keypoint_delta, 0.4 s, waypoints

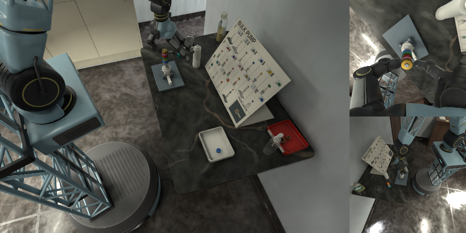R -73 641 797, 0 100 1, 94 0 -34, 30, tips 0 -28 158, 30 125 157, 0 25 160, -30 125 157. Camera 1551, -3 83 55, 100 4 0

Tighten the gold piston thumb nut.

R500501502507499461493499538t500500500i500501500m500500500r500500500
